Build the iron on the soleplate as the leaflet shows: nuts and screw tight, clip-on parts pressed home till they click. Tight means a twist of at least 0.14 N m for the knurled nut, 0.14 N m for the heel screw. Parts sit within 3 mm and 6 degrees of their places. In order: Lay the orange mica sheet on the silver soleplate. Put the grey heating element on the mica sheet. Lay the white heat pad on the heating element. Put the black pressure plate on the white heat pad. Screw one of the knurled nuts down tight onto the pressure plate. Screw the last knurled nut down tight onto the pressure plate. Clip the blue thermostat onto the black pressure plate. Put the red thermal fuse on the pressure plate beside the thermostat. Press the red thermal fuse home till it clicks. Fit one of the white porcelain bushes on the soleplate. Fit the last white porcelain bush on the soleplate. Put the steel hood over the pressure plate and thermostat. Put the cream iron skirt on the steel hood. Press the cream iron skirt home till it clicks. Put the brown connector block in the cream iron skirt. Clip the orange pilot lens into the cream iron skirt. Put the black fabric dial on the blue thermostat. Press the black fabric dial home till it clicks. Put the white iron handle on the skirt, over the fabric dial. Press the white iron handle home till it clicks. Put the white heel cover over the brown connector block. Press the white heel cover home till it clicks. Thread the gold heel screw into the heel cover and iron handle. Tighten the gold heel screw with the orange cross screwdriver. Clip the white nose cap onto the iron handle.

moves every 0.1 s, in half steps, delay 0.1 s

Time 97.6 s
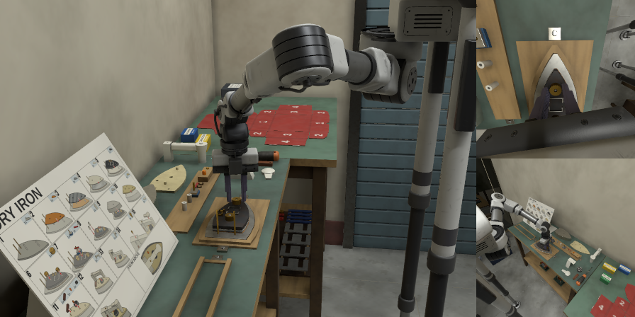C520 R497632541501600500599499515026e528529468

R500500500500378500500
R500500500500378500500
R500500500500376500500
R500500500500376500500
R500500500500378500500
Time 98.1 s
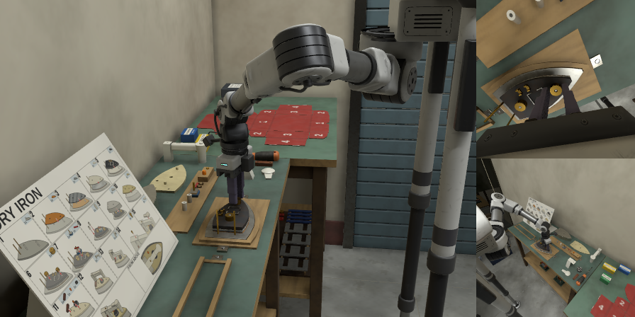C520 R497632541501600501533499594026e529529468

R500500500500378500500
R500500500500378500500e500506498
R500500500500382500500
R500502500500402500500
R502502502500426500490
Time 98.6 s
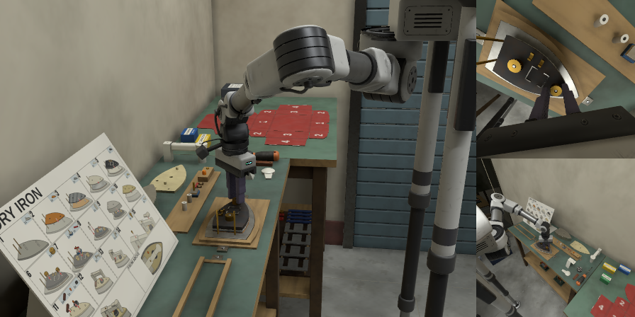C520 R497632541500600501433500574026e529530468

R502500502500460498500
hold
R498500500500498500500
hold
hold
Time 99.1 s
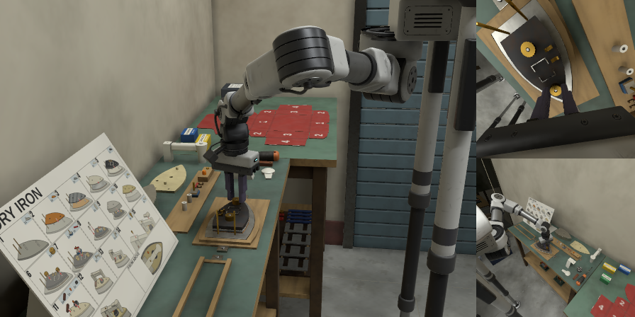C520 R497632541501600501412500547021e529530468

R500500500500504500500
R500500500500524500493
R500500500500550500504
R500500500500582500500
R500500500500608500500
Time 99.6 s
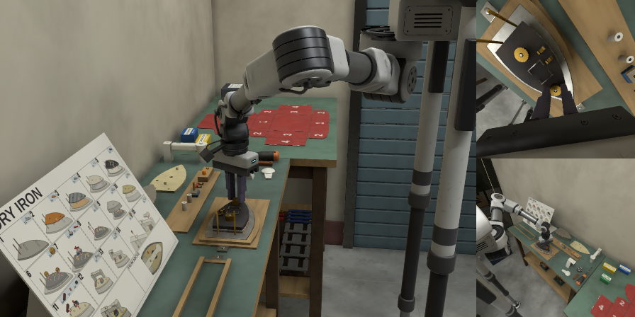C520 R497632541501600500425500566021e528530468

R500500500500620500500
R500500500500622500500
R500500500500622500500
R500500500500622500500
R500500500500624500500
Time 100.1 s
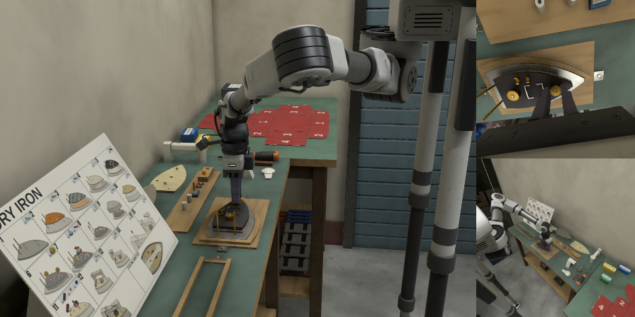C520 R497632541501600500520500598021e528530468

R500500500500624500500
R500500500500622500500
R500500500502622500500
R500500500502622500500
R500502500500624500500
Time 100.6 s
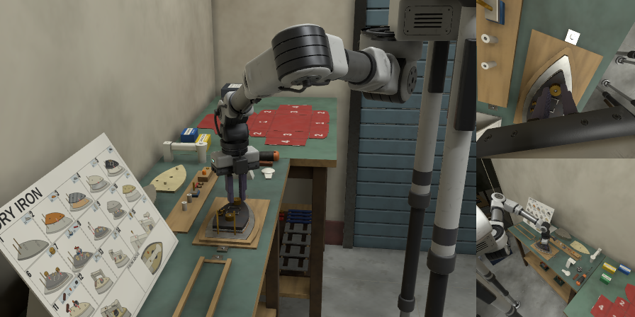C520 R497632541501600500596499528021e528529469

R500502500500624500500
R500502500500622500500
R500502500500622500500
R500502500500622500500
R500502500500624500500
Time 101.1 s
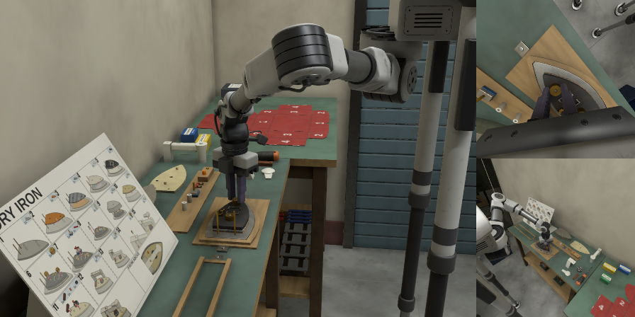C520 R497632541501600500569499428021e528529469

R500502500500624500500
R500502500500622500500
R500502500500622500500
R500502500500622500500
R500502500500620500500
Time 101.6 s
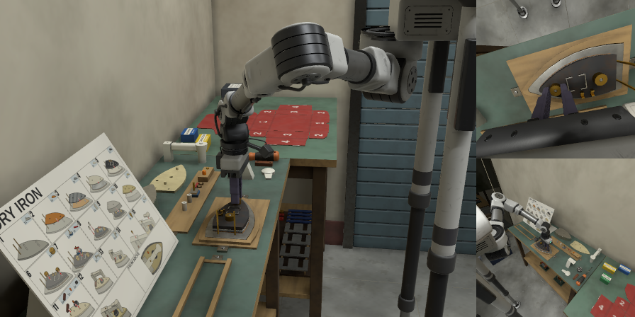C520 R497632541501600500469500405021e528529469

R500502500500600500500
R500502500500572500510
R500500500500540500505
hold
hold
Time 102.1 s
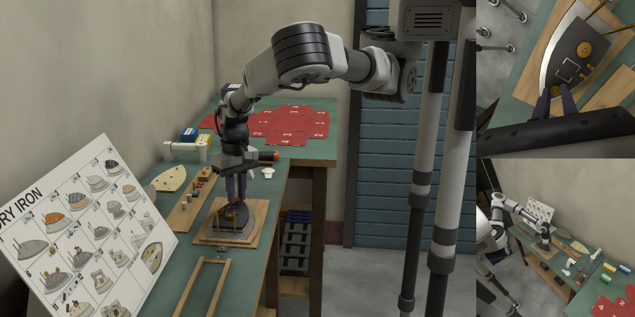C520 R497632541501600500417500444021e528529469

hold
hold
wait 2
R500500500500476500500
R500500500500448500500
R500500500500416500500
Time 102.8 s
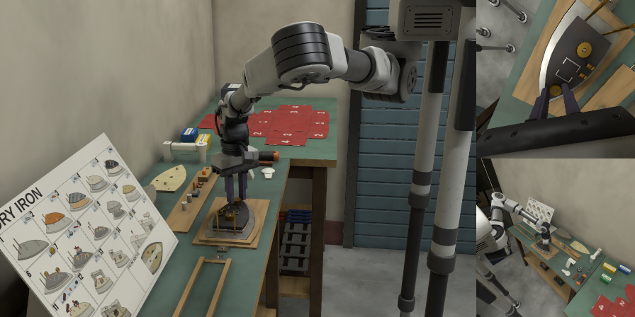C520 R497632541501600500421500439026e528529469

R500500500500394500500
R500500500500380500500
R500500500500378500500
R500500500500378500500
R500500500500378500500
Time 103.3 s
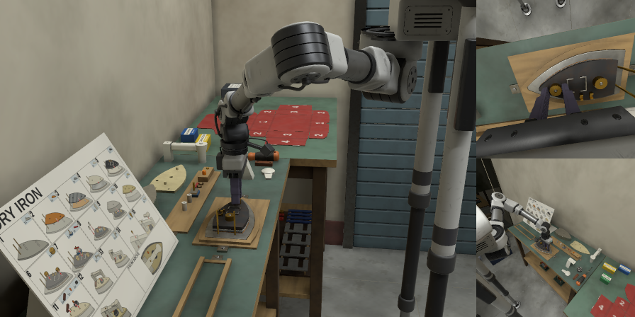C520 R497632541501600500499500400026e528529469

R500500500500376500500
R500500500500376500500
R500500500500378500500e503510493
R500500500500378500500
R500500498500378500500
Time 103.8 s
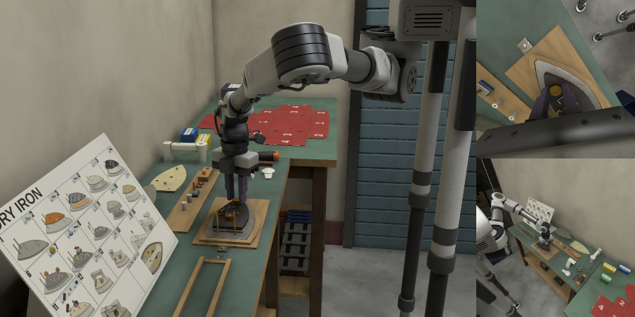C520 R497632541501600500588499452026e528529469

R500500500500378500500
R500502500500376500500
R500502502500376500500
R500500500500378500500
R500500500500378500500
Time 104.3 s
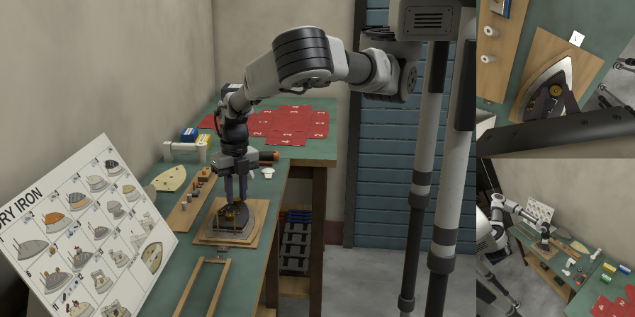C520 R497632541501600500583499556026e528530468

R500500500500378500500
R500500500500378500500
R500500500500378500500
R500500500500376500500
R500500500500376500500
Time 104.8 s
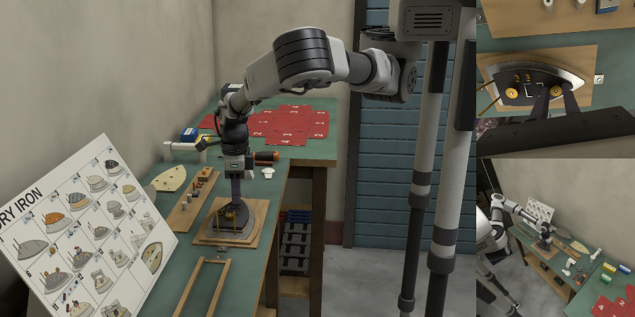C520 R497632541501600501490499600026e529530468

R500500500500382500500
R500500500500402500500
R500500500500428500490
R500500500500460500500
hold
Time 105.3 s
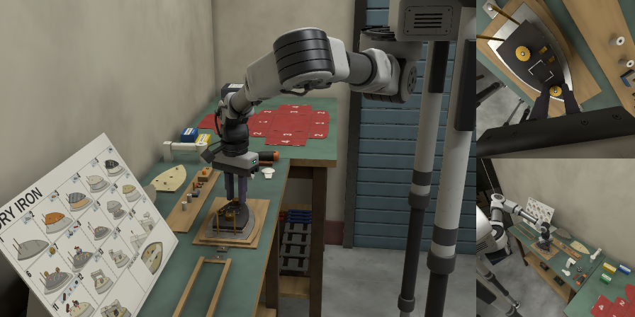C520 R497632541500600501415500553026e529531468

hold
hold
hold
R500500500500504500500
R500500500500524500493
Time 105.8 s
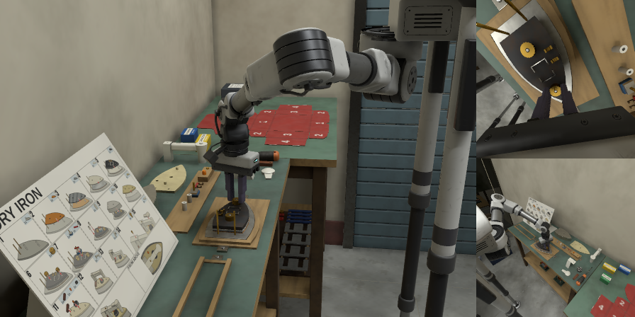C520 R497632541500600501412500547021e529531468

R500500500500550500504
R500500500500582500500
R500500500500606500500
R502500500500620500500
R502500500500624500500
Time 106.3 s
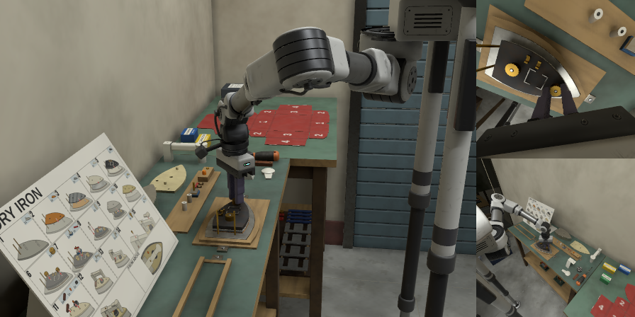C520 R497632541501600501457500590021e529530468

R502500500500624500500
R502500500500622500500
R500500500500622500500
R500500500500622500500
R500500500500622500500
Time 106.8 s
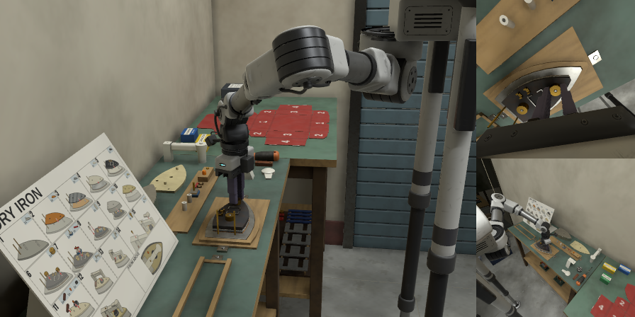C520 R497632541501600500560499580020e528530468

R500500500500624500500
R500500500500624500500
R500500500500622500500
R500500500500622500500
R500500500500624500500
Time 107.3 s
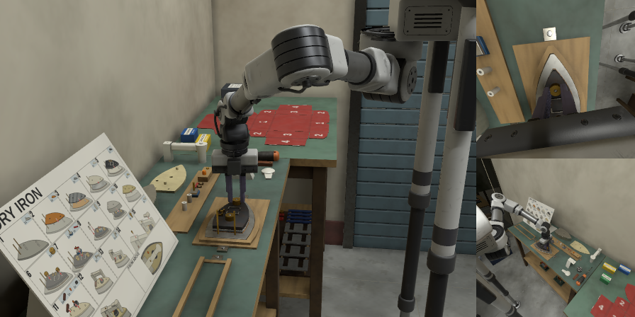C520 R497632541501600500599499485020e528530469

R500500500500624500500
R500500500500622500500
R500500500500622500500
R500500500500622500500
R500500500500624500500
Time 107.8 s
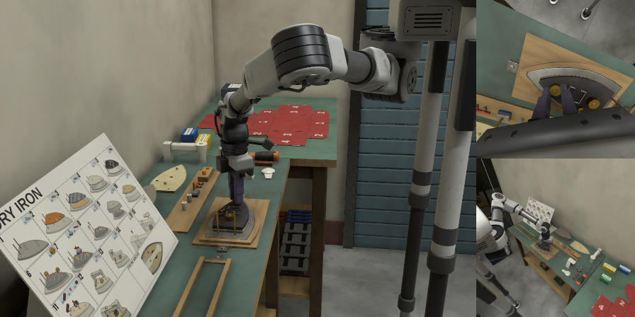C520 R497633541501600500533499405020e528529469

R500500500500624500500
R500500500500622500500
R500500500500618500500
R500500500500598500500
R500500500500574500510
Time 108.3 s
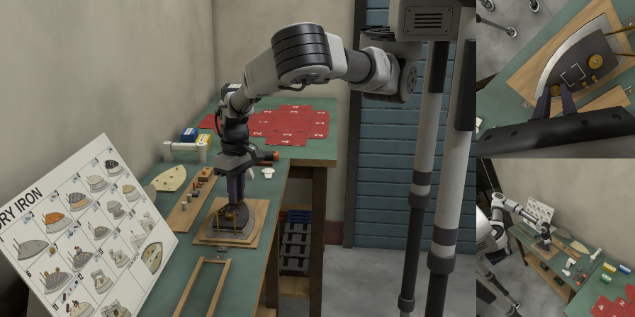C520 R497633541500600500434500425020e528529469

R500500500500540500506
R500500500500516500500
hold
hold
hold
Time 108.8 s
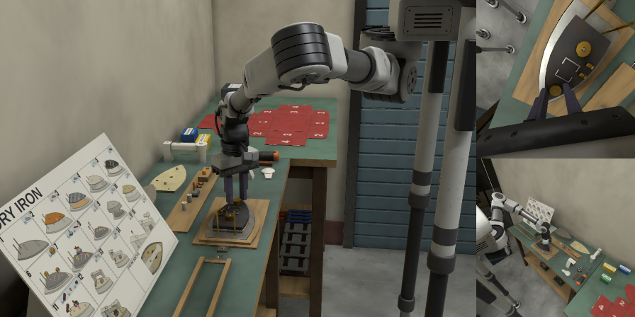C520 R497633541500600500417500445027e528529469

hold
hold
R500500500500476500500
R500500500500448500500
R500500500500414500500
R500500500500392500500
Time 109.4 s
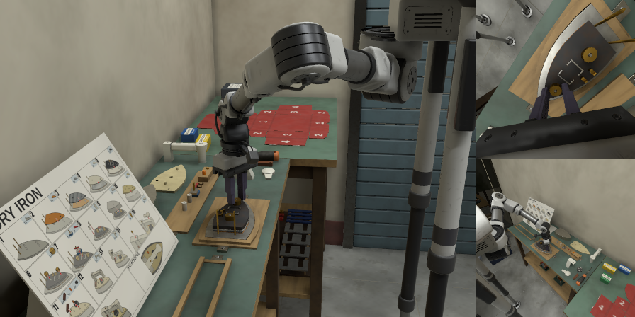C520 R497633541500600500432500426026e528529469

R500500500500380500500
R500500500500378500500
R500500500500378500500
R500500500500378500500
R500500500500376500500
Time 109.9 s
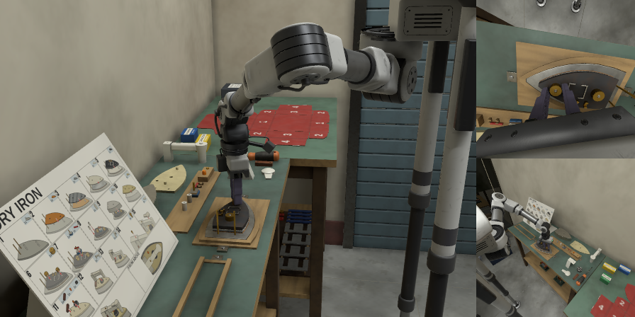C520 R497633541501600500531499405026e528529469

R500500500500376500500
R500500500500378500500
R500500498500378500500
R500500498500378500500
R500500500500376500500
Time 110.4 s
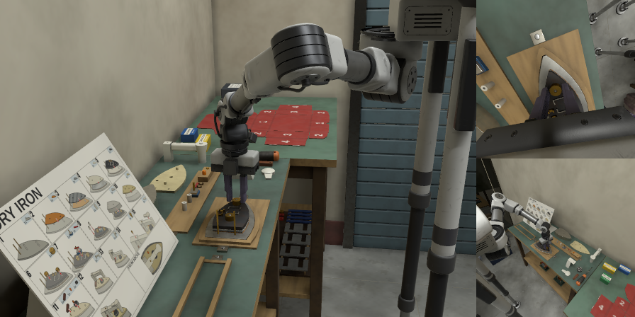C520 R497633541501600500598499483026e528529469

R500500502500376500500
R500500500500378500500
R500500500500378500500
R500500500500378500500e503506495
R500500500500378500500
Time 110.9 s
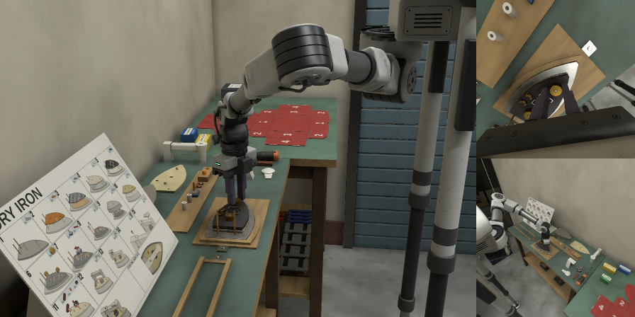C520 R497633541501600500561499579026e528529469

R500500500498378500500
R500500500498376500500
R500500500500376500500
R500500500500378500500
R500500500500382500500
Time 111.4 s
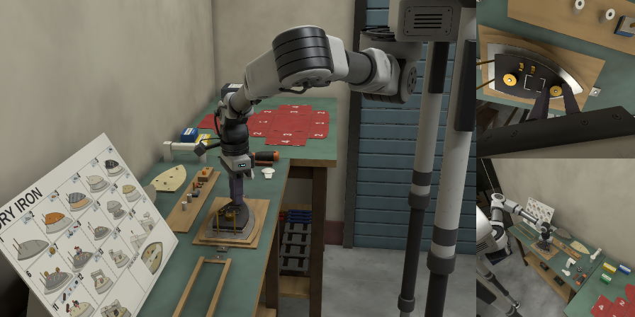C520 R497633541501600501459500591026e528530468

R500500500500402500500
R500500500500426500486
R500500500500460500500
hold
hold
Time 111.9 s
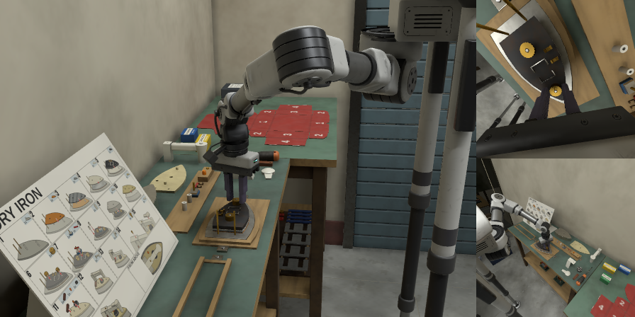C520 R497633541501600500412500547022e529530468

R500500500500500500500
hold
R500500500500504500500
R500500500500524500500
R500500500500552500500
R500500500500586500500
R500500500500610500500
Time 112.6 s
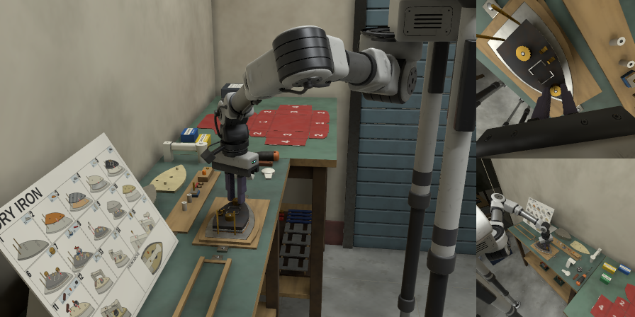C520 R497633541501600500421500562021e529530468

R502500500500622500500
R502500500500626500500
R502500500500626500500
R502500500500626500500
R502500500500626500500
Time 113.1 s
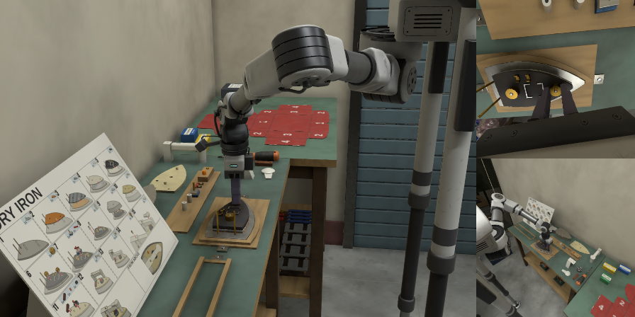C520 R497633541501600500513500599021e528530468

R502500500500626500500
R502500498500626500500
R502500498500626500500
R502500498500626500500
R500500498500626500500
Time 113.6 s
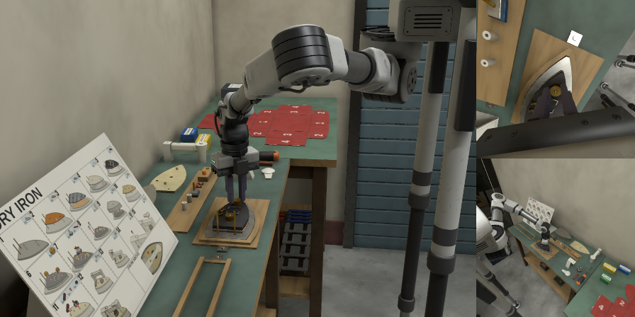C520 R497633541501600500595499532021e528530469

R500500498500628500500
R500500498500628500500
R500500498500626500500
R500500498500622500500
R500500498500606502500
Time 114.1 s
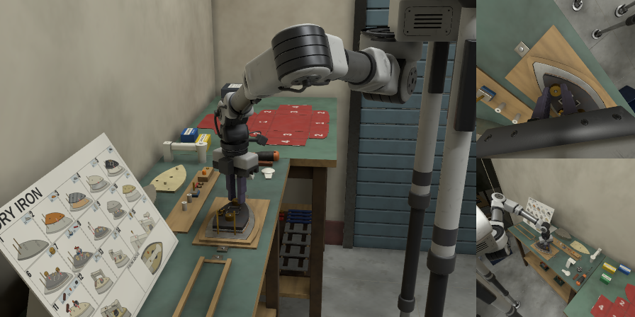C520 R497633541501600500570499429021e528529469

R500500498500588502500
R498498498500576500500
R498498498500574500500
R498498500500574500500
R500498500500570502500
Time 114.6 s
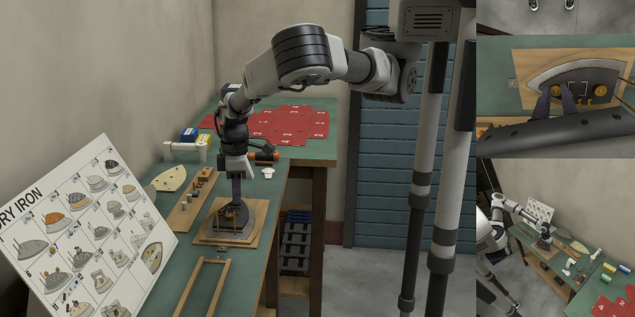C520 R497633541501600500498500400021e528529469

R500498500500546502500
hold
hold
hold
hold
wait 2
